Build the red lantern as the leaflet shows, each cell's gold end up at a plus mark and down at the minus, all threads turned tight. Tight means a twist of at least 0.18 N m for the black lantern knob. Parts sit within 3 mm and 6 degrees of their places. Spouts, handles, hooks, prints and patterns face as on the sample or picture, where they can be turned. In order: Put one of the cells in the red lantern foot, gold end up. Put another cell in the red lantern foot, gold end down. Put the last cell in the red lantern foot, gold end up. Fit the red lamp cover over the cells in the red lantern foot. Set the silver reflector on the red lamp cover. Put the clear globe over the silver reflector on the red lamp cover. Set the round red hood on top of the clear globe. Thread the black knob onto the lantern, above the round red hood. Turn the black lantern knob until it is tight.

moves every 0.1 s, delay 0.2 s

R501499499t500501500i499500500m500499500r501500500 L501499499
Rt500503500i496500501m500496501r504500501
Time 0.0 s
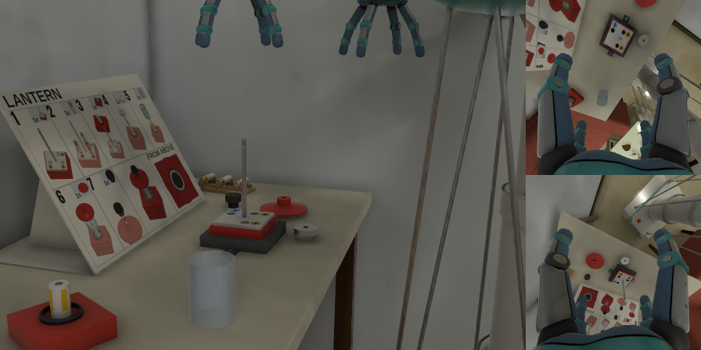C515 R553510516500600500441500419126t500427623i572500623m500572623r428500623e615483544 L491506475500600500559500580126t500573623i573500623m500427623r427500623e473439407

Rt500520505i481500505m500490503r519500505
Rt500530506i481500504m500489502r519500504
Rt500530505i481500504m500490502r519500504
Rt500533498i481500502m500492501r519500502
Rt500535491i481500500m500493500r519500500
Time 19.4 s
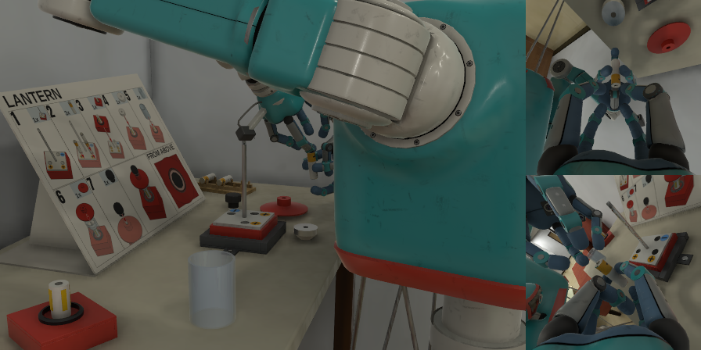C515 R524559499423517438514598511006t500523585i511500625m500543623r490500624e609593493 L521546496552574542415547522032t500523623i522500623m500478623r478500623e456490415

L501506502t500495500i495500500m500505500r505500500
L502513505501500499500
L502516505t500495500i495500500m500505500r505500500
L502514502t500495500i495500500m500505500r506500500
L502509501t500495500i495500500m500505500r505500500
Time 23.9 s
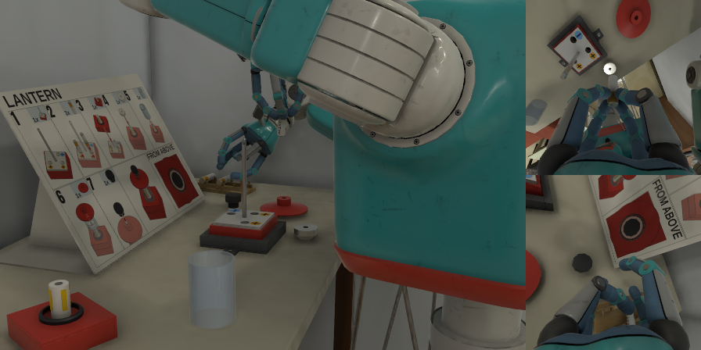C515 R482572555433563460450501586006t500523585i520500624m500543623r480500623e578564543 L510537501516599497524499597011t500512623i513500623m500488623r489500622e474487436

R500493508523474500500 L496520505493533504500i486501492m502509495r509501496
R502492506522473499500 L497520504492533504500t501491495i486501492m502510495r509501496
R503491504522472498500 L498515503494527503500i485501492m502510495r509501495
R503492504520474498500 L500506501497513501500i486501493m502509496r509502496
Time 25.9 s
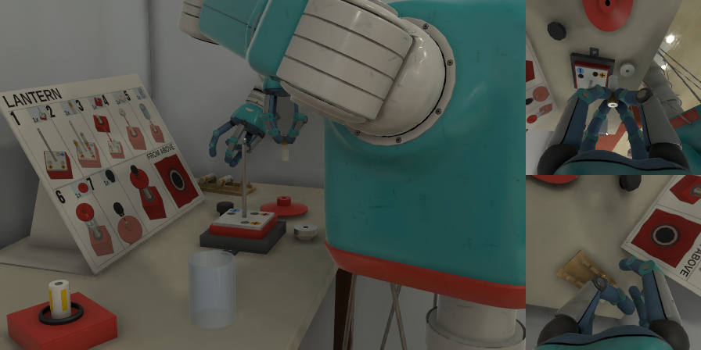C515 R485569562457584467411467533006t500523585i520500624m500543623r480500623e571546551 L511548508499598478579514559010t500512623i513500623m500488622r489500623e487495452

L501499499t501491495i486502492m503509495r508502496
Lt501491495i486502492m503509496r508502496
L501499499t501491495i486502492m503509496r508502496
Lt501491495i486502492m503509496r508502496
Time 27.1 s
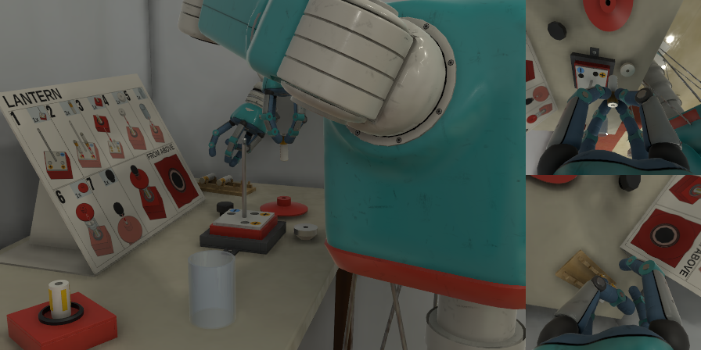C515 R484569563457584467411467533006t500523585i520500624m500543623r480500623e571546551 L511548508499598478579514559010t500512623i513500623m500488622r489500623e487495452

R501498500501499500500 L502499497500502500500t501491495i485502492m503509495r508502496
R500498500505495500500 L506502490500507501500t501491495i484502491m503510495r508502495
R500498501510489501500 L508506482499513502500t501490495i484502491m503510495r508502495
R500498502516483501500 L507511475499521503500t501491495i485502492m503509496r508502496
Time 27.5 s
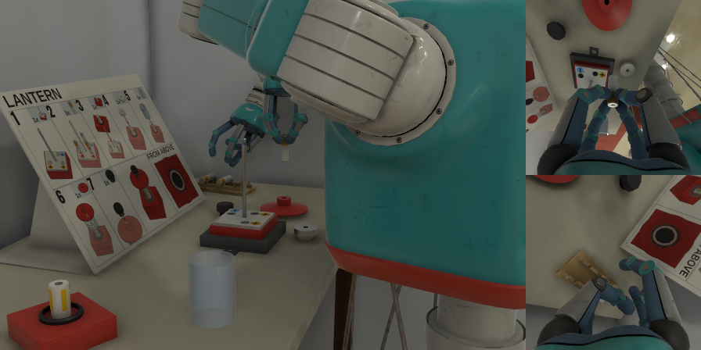C515 R484569563458585468410466529006t500523585i520500624m500543623r480500623e570545551 L512549507498598478582514555010t500512623i513500623m500488622r489500623e486494452

R500497503520480502500 L504515474498527503500t501491496i485502492m504509496r508502497
R500497503521478502500 L497518479497529503500i485502492m504509496r508502497
R500498503521477501500 L491518488496530504500t501490495i484502491m504510495r508502496
R499498503521477500500 L486515501495530504500t501490494i484502491m504510495r509502495
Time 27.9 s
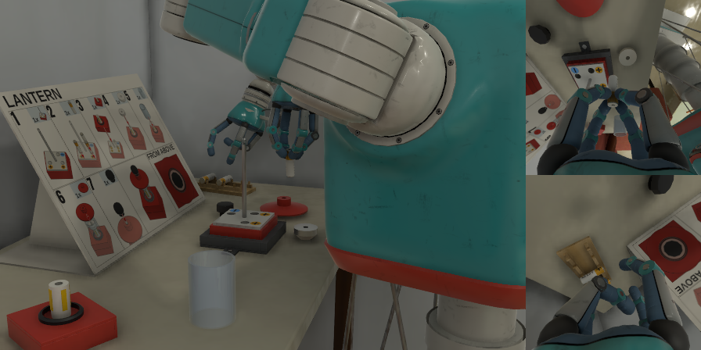C515 R484569564463591481408461494006t500523585i520500624m500543623r480500623e570543552 L512555497485597479595520522010t500512623i513500623m500488623r489500623e481495449

R500498503521476499500 L483512510494528504500t501491494i484502491m504510495r509502495
R500498504520476498500 L480512516494524504500t501491495i485502492m504510495r509502496
R499498503520476496500 L480513514495519503500t501491495i485502492m504510495r508502496
R499498503520476494500 L484515503498511501500t501491495i485502492m504510495r508502496
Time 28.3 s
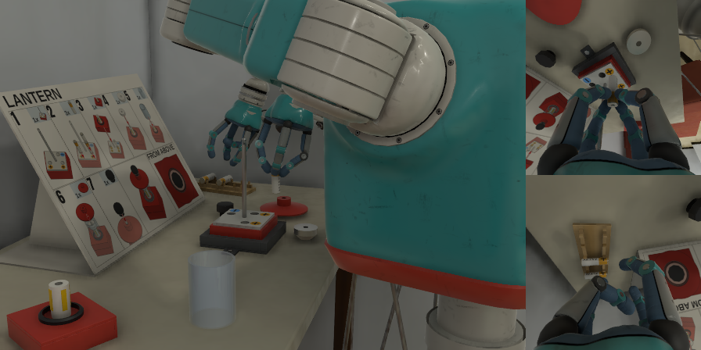C515 R484569566468595497418470452006t500523585i520500624m500543623r480500623e570539553 L505562500471594480595525481010t500512622i513500623m500488623r489500623e483498451

R500497503519476494500 L489513493t501490495i485502492m504510495r508502496
R500497503518476494500 L495506493t501490495i485502491m504510495r508502496
R500498503517478494500 Lt501491495i485502491m504510495r508502495
R500498502514483495500 Lt501491495i485502491m504510495r508502495
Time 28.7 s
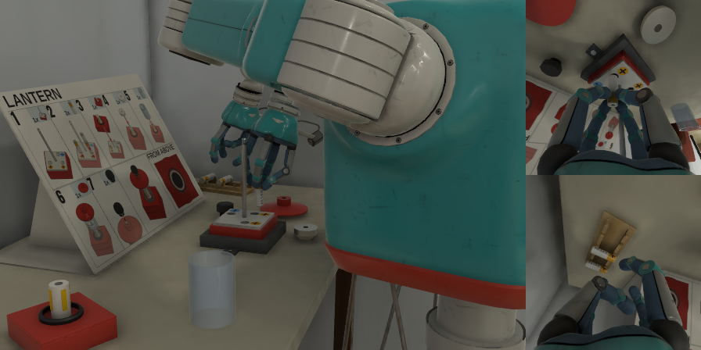C515 R484569568474595514440495421006t500523585i520500624m500543623r480500623e568536554 L499567500468593481592526471010t500512623i513500623m500488623r489500623e481501450

R500498501510488497500 Lt501491495i485502492m504510495r508502496
Lt501491495i485502492m504510495r508502496
R501499500501499499500 Lt501491495i485502492m504510495r508502496
R501499499 Lt501491495i485502492m504510495r508502496
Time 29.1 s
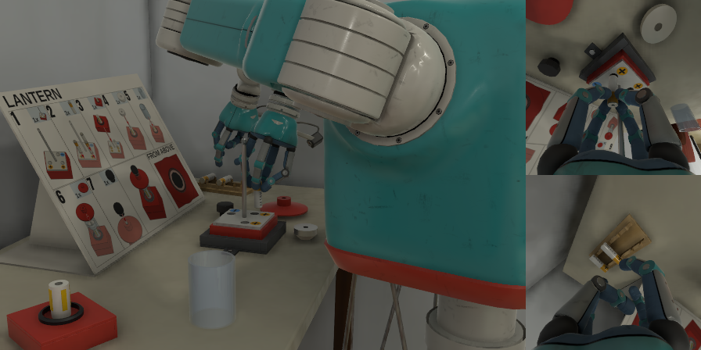C515 R483569570475594524455511411006t500523585i520500624m500543623r480500623e568534554 L499567500468593481592526472010t500512623i513500623m500488623r489500622e481501450

Lt501491495i485502492m504510495r508502496
Lt501491495i485502491m504510495r508502496
Lt501491495i485502491m504510495r508502496
R501498499 Lt501491495i485502491m504510495r508502496
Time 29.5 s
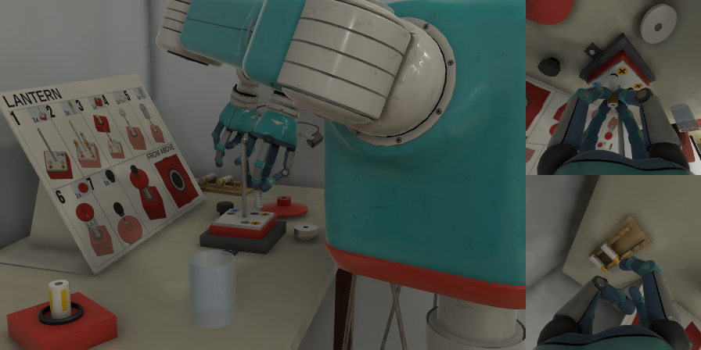C515 R483569569476594524455511411006t500523585i520500624m500543623r480500623e568534554 L499567500468593481592526472010t500512623i513500623m500488623r489500622e481501450

Lt501491495i485502492m504510495r508502496
Lt501491495i485502492m504509495r508502496
Lt501491495i485502492m504509495r508502496
Lt501491495i485502492m504509496r508502497
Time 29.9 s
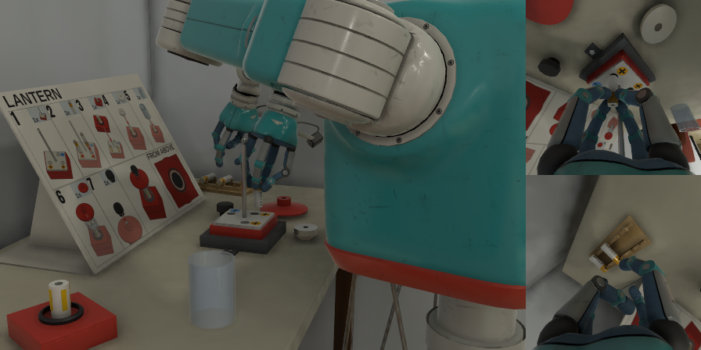C515 R484569569476594524455511411006t500523585i520500624m500543623r480500623e568534554 L499567500468593481592526472010t500512623i513500623m500488622r489500622e481501450

Lt501491495i485502492m504509496r508502497
L500501498500500501500t501491495i485502492m504509496r508502496
L498503497t501490495i485502492m504510496r508502496
L498504497501500501500t501490495i485502492m504510496r508502496
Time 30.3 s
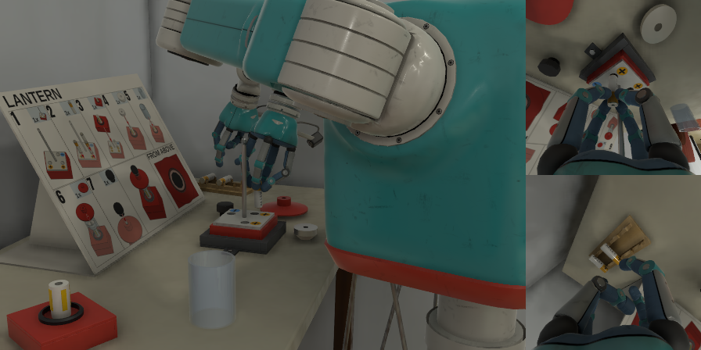C515 R484569569476594524455511411006t500523585i520500624m500543623r480500623e568534554 L499568500468593481592526472010t500512623i513500623m500488623r489500623e481501450

L498503498t501491495i485502492m504510495r508502496
R501498499 L499502498t501491495i485502491m504510495r508502496
L499502498t501491495i485502491m504510495r508502496
L500502499t501491495i485502491m504509495r508502496
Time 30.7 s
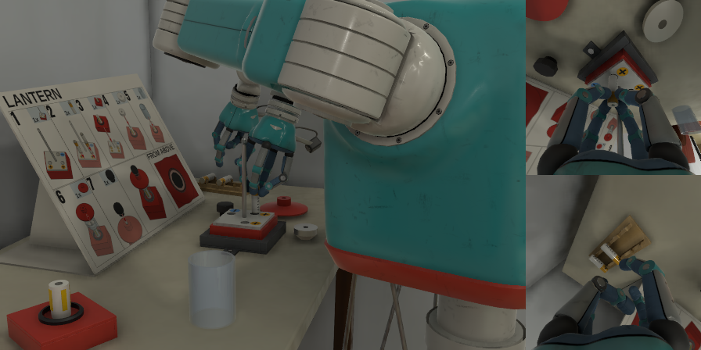C515 R484569569476594524455511411006t500523585i520500624m500543623r480500623e568534554 L498569499467593482592527472010t500512623i513500623m500488623r489500623e480501449

L501502500t501491495i485502492m504509495r508502496
L501501500t501491495i485502492m504509495r508502496
Lt501491495i485502492m504509495r508502496
Lt501491495i485502491m504509495r508502496
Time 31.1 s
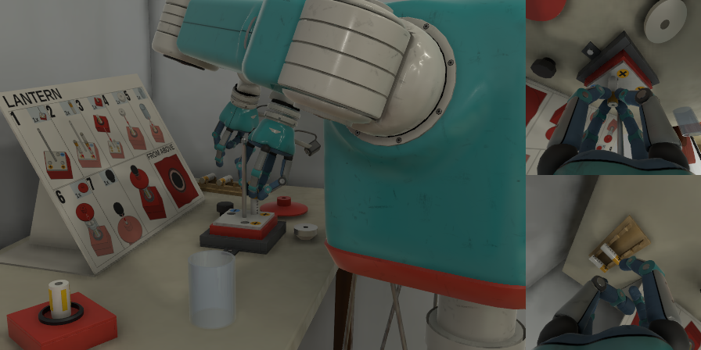C515 R484569569476594524455511411006t500523585i520500624m500543623r480500623e568534554 L498571499467593482592527472010t500512623i513500623m500488623r489500623e480502449

L501499499t501491495i485502491m504509495r508503496
Lt501491495i485502491m504509495r508503496
R499504501 L501503499t501491495i485502492m504509496r508503496
R498511504500501501500 L501509499t501491495i485502492m504509496r508503496
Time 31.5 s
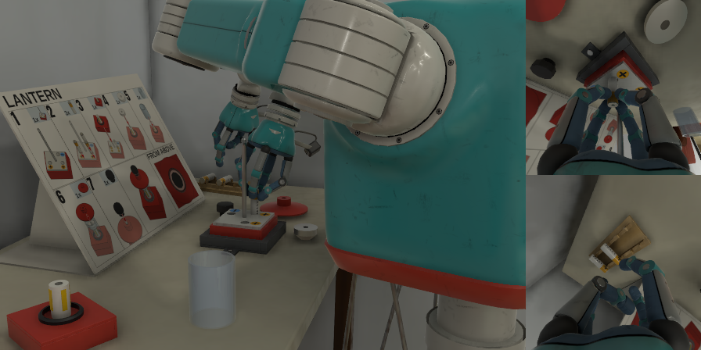C515 R484569569476594524455511411006t500523585i520500624m500543623r480500623e568534554 L498571499467593482592527472010t500512623i513500622m500488622r489500623e479502449

R496518506 L500512500t501491495i485502492m504509496r508503496
R495521506500501501500 L500512500t501491495i485502492m504509495r508503496
R495519505500501500500 L501507500t501491495i485502492m504509495r508503496
R496515504 L501502499t501491495i485502492m504509495r507503496
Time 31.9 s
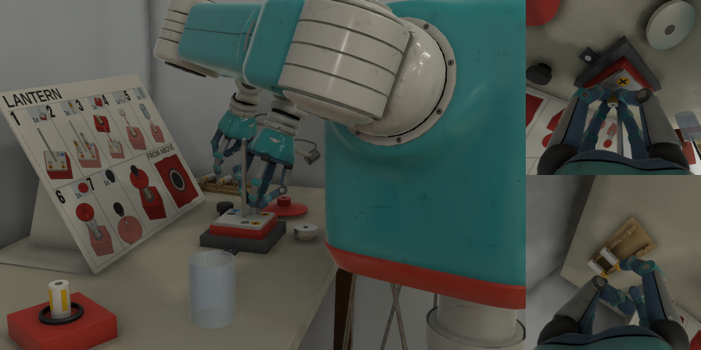C515 R482575571475594524454511412006t500523585i520500624m500543623r480500623e567536553 L498575499467593482592527472010t500512623i513500623m500488623r489500623e480505450

R497511503 Lt501491495i485502492m504509496r508503496
R499510502 Lt501491495i485502492m504509496r507503496
R499506501 Lt501491495i485502492m504509496r508503497
Lt501491495i485502492m504509496r508503497
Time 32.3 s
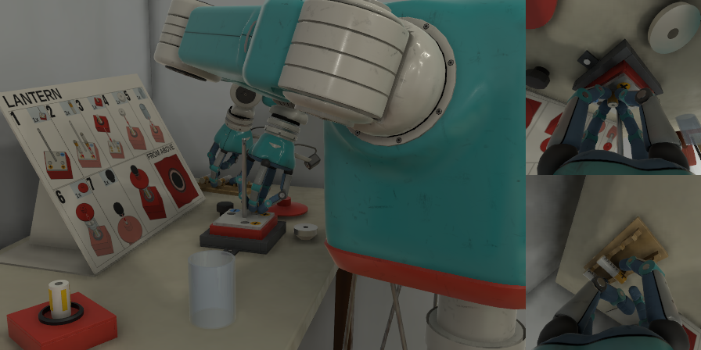C515 R480582573476594524454510412006t500523585i520500624m500543623r480500623e565538551 L498577499467593482592527472010t500512623i513500623m500488622r489500623e480506450

Lt501491495i485502492m504509496r508503497
Lt501490495i485502492m504509496r508503496
Ri498500499r502500500 Lt501490495i485502492m504509496r508503496
Ri497500500 Lt501491495i485502492m504509496r508503496
Rr502500500 Lt501491495i485502492m504509495r508503496
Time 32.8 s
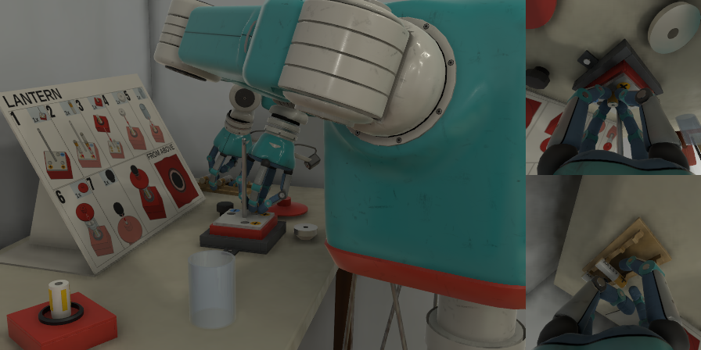C515 R480583573476594524453510412006t500523585i520500624m500543623r480500623e565539550 L498577499467593482592527472010t500512623i513500623m500488623r489500623e480506450

Ri497500500r503500500 Lt501491495i485502492m504509495r508503496
Lt501491495i485502492m504509495r508503496
Ri497500500 Lt501491495i485503492m504509496r508503496
Rr503500500 Lt501491495i485503492m504509496r508503496
